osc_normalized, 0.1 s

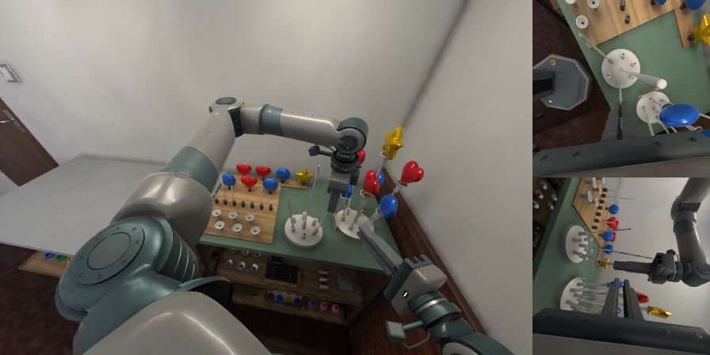R 500 86 240, 52 84 -12, 6 10 99, 9. L 550 203 208, 6 -3 -100, 93 36 4, 5. Base. Head 46 38. Camera 114 64 650, 54 57 -62, 72 -69 0

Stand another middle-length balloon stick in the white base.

[0.000, 0.000, 0.000, 0.000, 0.000, 0.000, 0.85, 0.000, 0.000, 0.000, 0.009, 0.000, 0.000, 1.00, 0.000, 0.000, 0.000, 0.000, 0.000]
